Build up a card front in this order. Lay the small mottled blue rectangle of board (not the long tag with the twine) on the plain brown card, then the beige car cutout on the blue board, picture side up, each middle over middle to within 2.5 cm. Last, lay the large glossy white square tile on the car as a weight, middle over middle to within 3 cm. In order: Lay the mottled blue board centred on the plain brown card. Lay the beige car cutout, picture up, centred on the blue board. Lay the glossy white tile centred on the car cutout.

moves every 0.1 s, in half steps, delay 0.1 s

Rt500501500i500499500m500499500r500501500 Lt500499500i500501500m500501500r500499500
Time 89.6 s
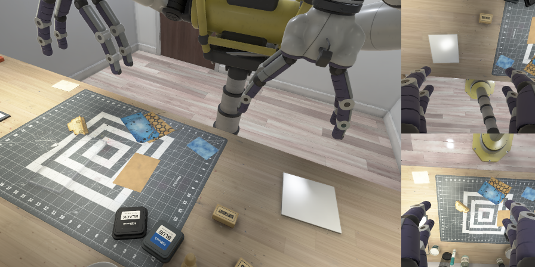C541 R419572416500600500594500466201t529383735i529616735m471616735r471384735e365507519 L559578371500600500406500534202t529617735i529383735m471383735r471617735e673514394

R506500498500498500500t500512500i500488500m500488500r500512500 L502500499t500488500i500512500m500512500r500488500
R514500496500494500500 L504500500
R530502491500490500500t500510500i500489500m500489500r500511500 L512500500t500490500i500511500m500511500r500489500
R547502484500484500500t500506499i500490499m500490499r500510499 L519500500t500494500i500511500m500511500r500489500
R556504481500480500500t500505500i500489500m500489500r500511500 L523500499t500495500i500511500m500511500r500489500
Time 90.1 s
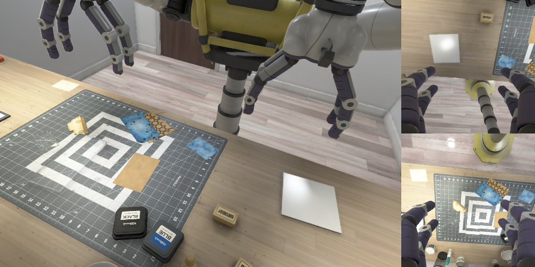C541 R423572414500600500596500471181t529396735i529603735m471603735r471397735e366507517 L561578371500600500406500534182t529604735i529397735m471397735r471603735e674515395

R558506479500478500500t500506500i500489500m500489500r500511500 L525500498t500494500i500511500m500511500r500489500
R559510481500478500500t500507500i500489500m500489500r500512500 L525500498t500493500i500511500m500511500r500489500
R559512481500478500500t500508500i500489500m500489500r500511500e524490463 L523500499t500492500i500511500m500511500r500489500
R561516480499478498500t500508500i500489500m500489500r500511500e524492463 L523500499t500492500i500511500m500511500r500489500
R558518479499478498500t500509500i500489500m500489500r500511500 L523500499t500492500i500509500m500510500r500490500
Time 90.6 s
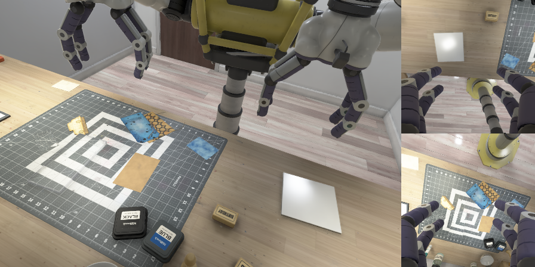C541 R439574409499600500600501492152t529407735i529585735m471585735r471415735e372504506 L567578370500600500406500534152t529593735i529415735m471415735r471586735e680516396

R558522479499478498500t500509500i500489500m500489500r500512500 L523500499t500492500i500504500m500504500r500496500
R558526479499480498500t500509500i500489500m500489500r500512500 L523500499t500491500i500503500m500503500r500497500
R559530481499480498500t500509500i500488500m500488500r500512500 L523500499t500498500i500501500m500501500r500499500
R556532481499480498500t500510500i500488500m500488500r500512500 L523500499t500496500i500512500m500512500r500487500
R558534479499478498500t500510500i500488500m500488500r500512500 L523500499t500496500i500501500m500501500r500499500
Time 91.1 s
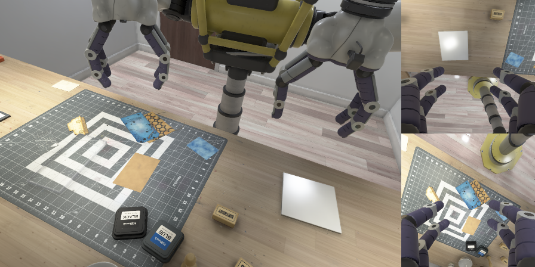C541 R455581404499600500599501512121t529422735i529568735m471568735r471432735e379505495 L574578370500600500406500534136t529583735i529421735m471422735r471579735e686517397

R559538481499478498500t500510500i500488500m500488500r500512500 L523500499t500494500i500506500m500506500r500494500
R557540482499480498500t500510500i500488500m500488500r500512500e526510462 L523500499t500497500i500495500m500495500r500506500
R557542482499480498500t500511500i500488500m500488500r500512500e526510462 L523500499e518498510
R558542479499478498500t500512500i500488500m500488500r500512500e526514459 L523500499r500504500
R558544479498478497500t500512500i500488500m500488500r500511500e528516458 L522500498
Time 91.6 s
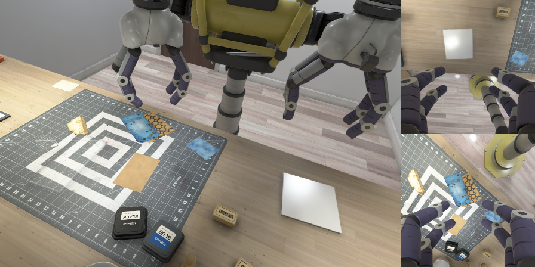C541 R471592399499600501595501532087t529438735i529551735m471551735r471450735e387507483 L580578370500600500406500534129t529578735i529423735m471424735r471577735e691518399

R556544481499480498500t500512500i500494500m500494500r500506500 L522502498
R556546481499480498500t500512500i500495500m500495500r500504500 L523500499
R558544479499480498500t500512500r500502500 L523500499
R559542481498478497500t500503499i500492498m500492498r500507498 L523500499
R559540481498478497500t500509497i500483495m500483495r500517495 L523500499
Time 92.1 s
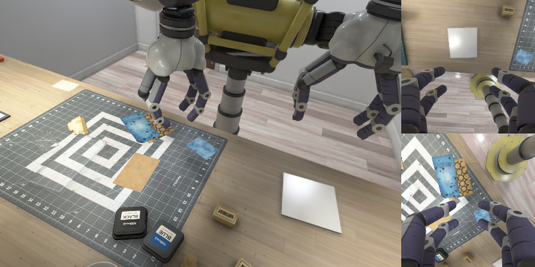C541 R486604393499600501586500550057t529457735i529541735m471541735r471459735e397512470 L586578370500600500406500534129t529578735i529423735m471423735r471577735e697520401

R558540479497478499500t500504499i500495499m500495499r500505499 L523500499
R558536479497478499500t500510498i500492498m500492498r500508498 L525500498
R559532481497480499500t500498502i500511503m500511503r500490503 L525500498
R551526484499482498500i500509502m500509502 L521500499
R542522485499484498500 L517500501
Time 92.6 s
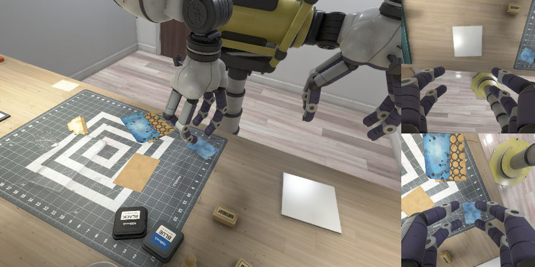C541 R502614388499600501574500567045t529463733i529534733m471534733r471467733e408518459 L593578369500600500406500534129t529578735i529422735m471423735r471577735e702521404

R533518488499488498500r500496501 L513500501
R522510493497492499500 L507500500
R511504495 L504500500
hold
R500500500499500498500
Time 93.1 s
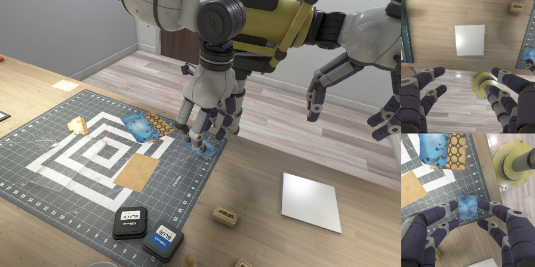C541 R509617386499600500568500573054t529460735i529539734m471539734r471460735e415521454 L596578369500600500406500534129t529578735i529422735m471423735r471577735e705522405

hold
R500500500
R500506500
R500516500
R501526502500498500500
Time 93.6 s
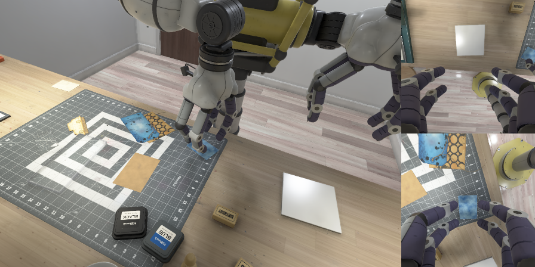C541 R509618386500600500568500573054t529460735i529539734m471539734r471460735e414521454 L596578369500600500406500534129t529578735i529422735m471423735r471577735e705522405

R501534502
R500532500e499506498
R499524498e499506498
R500516500e497506499
R500514500
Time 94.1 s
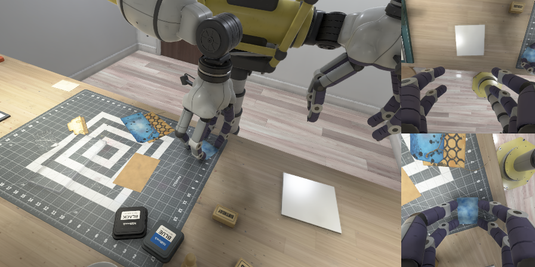C541 R509625386500600500568500574054t529460735i529539734m471539734r471460735e414524453 L596578369500600500406500534129t529578735i529422735m471423735r471577735e704522405

R500512500
hold
Ri500501501m500501501
hold
Rt500501500m500500501r500500501
Rt500512500i500489500m500489500r500511500
hold
Rt500512500i500488500m500488500r500512500
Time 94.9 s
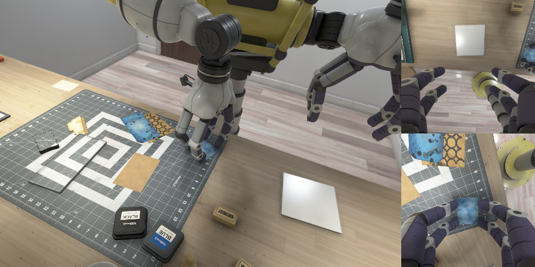C541 R509625386500600500568500574050t529463735i529539735m471539735r471461735e414524453 L596578370500600500406500534129t529578735i529422735m471423735r471577735e704522405

Rt500505500i500500501m500499500r500501500
Rt500501499i500498499m500498499r500503499
hold
R498510501
R498506501
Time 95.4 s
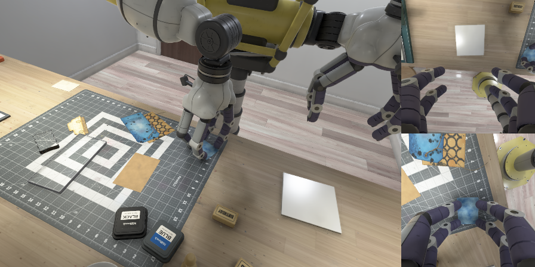C541 R509625386500600500568500574037t529470735i529533735m471534735r471466735e414524453 L596578369500600500406500534129t529578735i529422735m471423735r471577735e704522405

R500500500
R500496500
R500488500
R500480500
R500472500
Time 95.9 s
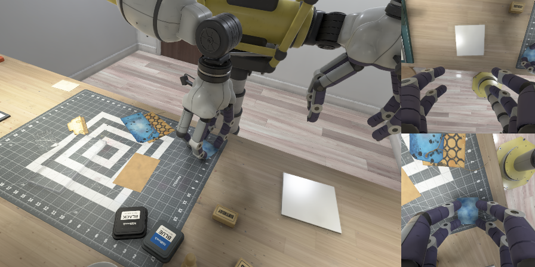C541 R509624386500600500568500574037t529470735i529533734m471534735r471466735e414524453 L595578369500600500406500534129t529578735i529422735m471423735r471577735e704522405

R500468500
R500472500
hold
hold
hold
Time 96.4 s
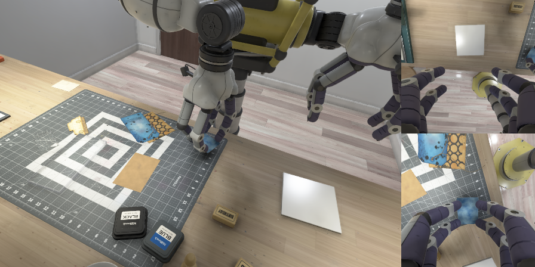C541 R509618386500600500568500574037t529470735i529533734m471534735r471466735e414521454 L596578369500600500406500534129t529578735i529422735m471423735r471577735e705522405

hold
R487488494500508500500
R470476483500520500500
R446472468500536500500
R427478456500550500500
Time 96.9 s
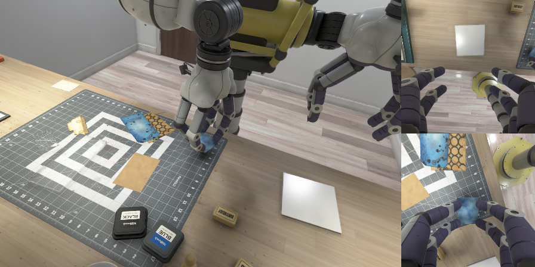C541 R506615384500600500572500569037t529470735i529533734m471534735r471466735e413520455 L596578369500600500406500534129t529578735i529422735m471423735r471577735e705522405

R418486450502556499500
R417492451500558500500
R417498451498556501500
R416504450498558501500e486494511
R416516450498558501500
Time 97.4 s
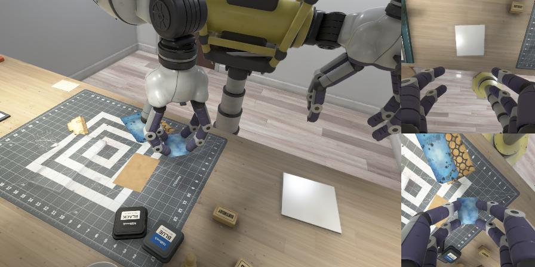C541 R485612372501600501597499525037t529470735i529533734m471534735r471466735e407519459 L596578369500600500406500534129t529578735i529422735m471423735r471577735e705522405

R418526450498556504500
R427530456498550504500
R442526466497538502500
R459528476497528502500
R477530486497516502500
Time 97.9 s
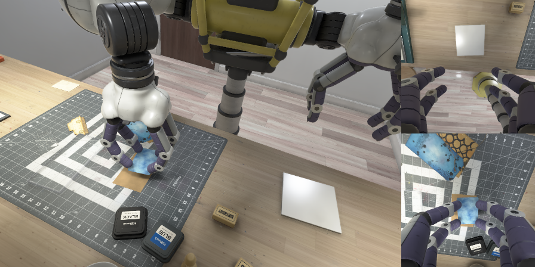C541 R465618360501600501597499476037t529470735i529533734m471534735r471466735e404522460 L596578369500600500406500534129t529578735i529422735m471423735r471577735e704522405

R490530492498506504500
R499526498
R503520501
R501514502
R500506500
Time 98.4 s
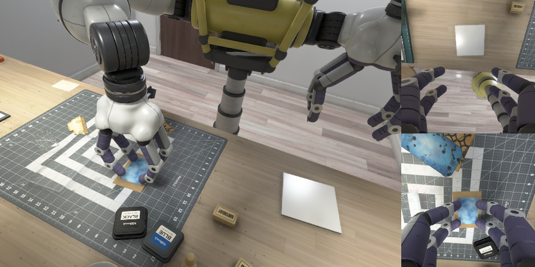C541 R462625358500600500595500469037t529470735i529533734m471534735r471466735e404525459 L596578369500600500406500534129t529578735i529422735m471423735r471577735e705522405

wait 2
Ri500498500
Rt500497500i500501500m500501500r500500499
Rt500493500i500504500m500503500r500497500
Rt500492500i500505500m500504500r500496500
Ri500505500m500505500
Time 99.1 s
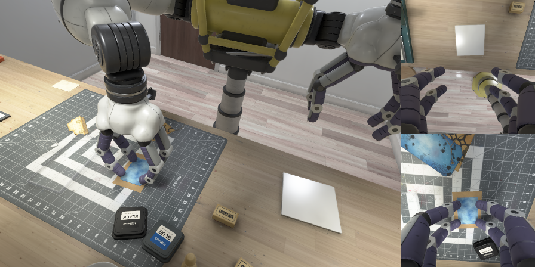C541 R462625358500600500595500469040t529467734i529534734m471534734r471465734e404525459 L596578369500600500406500534129t529578735i529422735m471423735r471577735e705522405

Rt500496500i500505500m500505500r500496500
Rt500499501i500504501m500505501
Rt500499500i500504501
R500498500r500498501
R500488500r500500501
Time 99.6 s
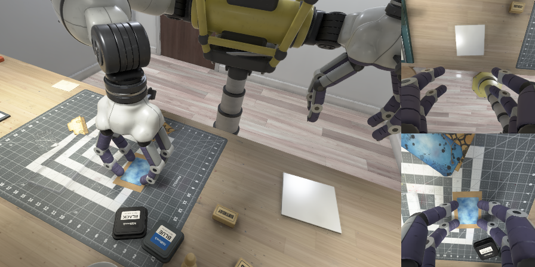C541 R462625358500600500595500469050t529462735i529538734m471538734r471461734e404525459 L596578369500600500406500534129t529578735i529422735m471423735r471577735e705522405

R500472500t500501500i500501500r500501500
R500456500t500501500i500498500m500499500
R500464500m500498500
R502482499
hold
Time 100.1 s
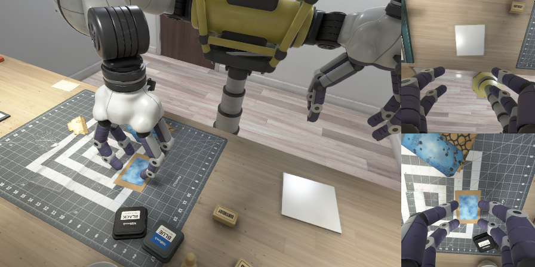C541 R462618358500600500595500469051t529462734i529539735m471540735r471462734e404522460 L596578369500600500406500534129t529578735i529422735m471423735r471577735e704522405

R500502500
hold
R492494505500498500500t500501500i500498500m500498500r500501500 L498500497
R481482515500492500500 L496502490
R460476530500484500500 L491506482
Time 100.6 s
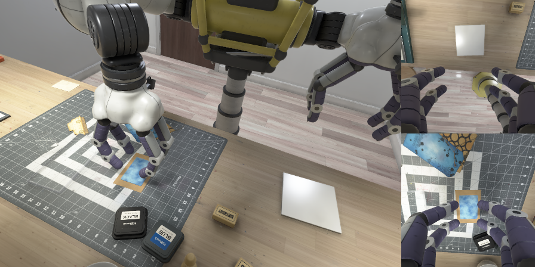C541 R461617358500600500595500470049t529463734i529538735m471538735r471462734e403521461 L595579369500600500406500534129t529578735i529422735m471423735r471577735e704522404

R433476548500474500500t500501500i500498500m500498500r500502500 L486512471500498500500e482498490
R416484558501466497500r500501500 L482522461e478500488
R411488562501464497500m500498500r500501500 L481532460e479508485
R415494559502466499500i500501500m500501500 L483544459497498499500e480514484
R416496561503466501500i500501500m500501500 L483554459
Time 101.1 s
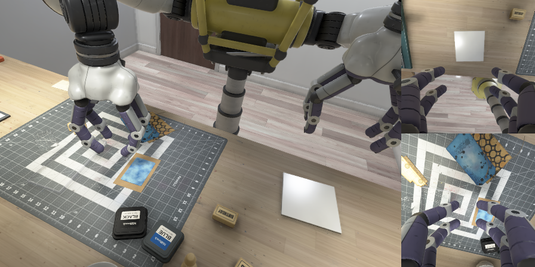C541 R444612370500600498600500494046t529464734i529535735m471535735r471464734e387520475 L592583361500600501406500533129t529578735i529422735m471423735r471577735e700523401

R412502563504466500500e440510567 L481564460498498501500
R413506560504466500500 L482568461498498501500
R411508562503466501500 L484574460
R412512563503466501500 L482576461498498501500
R419516559504468502500 L484570463e483524485
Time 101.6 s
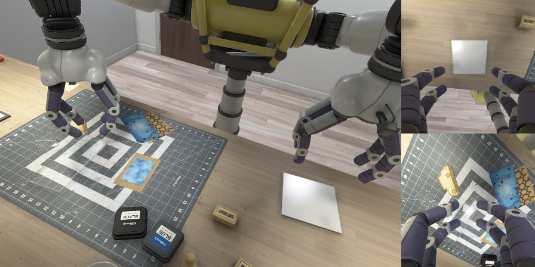C541 R418613388501600499595500530047t529464734i529536735m471536735r471464734e367526499 L587602349500600501405500532129t529578735i529422735m471423735r471577735e693532395

R430518550504472502500 L486566466497498499500
R447516536503480501500 L488550474496498500500
R466512524503488501500 L493536485
R484506512501494502500 L499518491
R495500503
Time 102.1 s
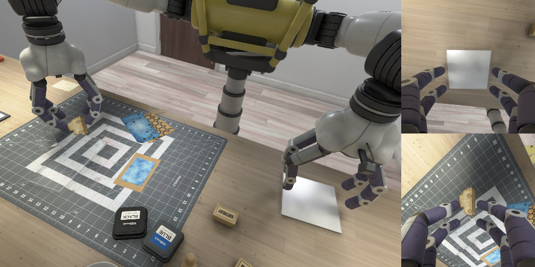C541 R404617399501600499587499549047t529464734i529536735m471536735r471464734e360530509 L584615343501600501405501530129t529578735i529422735m471423735r471577735e689536392

L500502500
hold
hold
R501510502 L500510500t500499500i500501500m500501500r500499500
R501522502e502498499 L499520498
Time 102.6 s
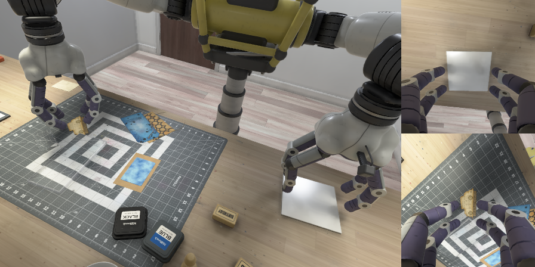C541 R403617399500600500587500549047t529464734i529536735m471536735r471464734e360530509 L584616342500600500405500530129t529578735i529422735m471423735r471577735e690537393

R501532502e501504497 L499530498
R501532502 L497532499
R501526502 L497526499
R500522500 L500522500
R500516500 L502516499
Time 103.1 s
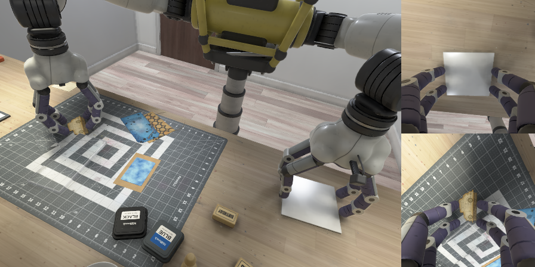C541 R403624400500600500587500549047t529464734i529536735m471536735r471464734e359532509 L583623342501600500405500530128t529577735i529423735m471423735r471577735e690540392

R500510500 L500510500
L500506500
R500506500
hold
hold
Rt500511500i500489500m500488500r500511500 Lt500489500i500511500m500511500r500488500
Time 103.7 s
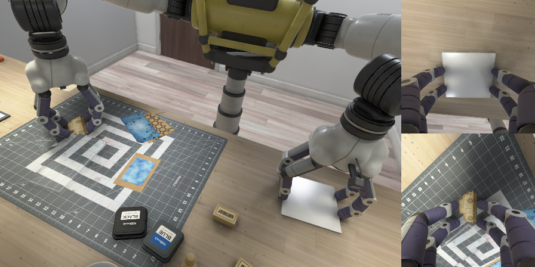C541 R404625400500600500587500549046t529464734i529536734m471536735r471464734e359533509 L583625342500600500405500530128t529577735i529423735m471423735r471577735e690541392

hold
Rt500512500i500488500m500488500r500512500 Li500511500m500512500
Rt500501500i500498500m500498500r500501500 Lt500497500i500503500m500500499r500499500
Rm500500499r500499499 Lt500492499i500514499m500514499r500486499
R498508501t500500499r500498500 Lt500482498i500529497m500529497r500471498
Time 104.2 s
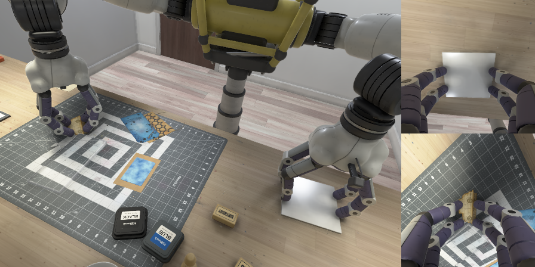C541 R404625399500600500587500549029t529473735i529528735m471525735r471474734e359533508 L583625342500600500405500530116t529569735i529428735m471428734r471573735e690541392

Lt500473496i500541494m500541494r500458494
hold
hold
R498504501 L500504500
R498500501 L500500500
